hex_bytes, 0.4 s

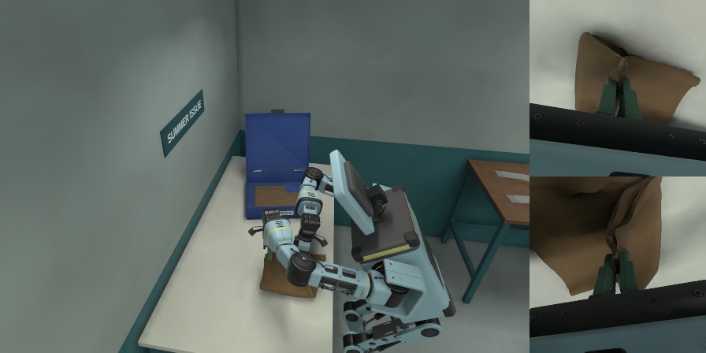R 161 1168 1087, -18 97 -14, -16 -17 -97, 8. L 31 1167 1108, 0 98 -19, 16 19 97, 7. Base. Camera 1292, 0 55 84, 100 -1 0

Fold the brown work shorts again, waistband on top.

800800800800800800F49800800800800800800F62809584802
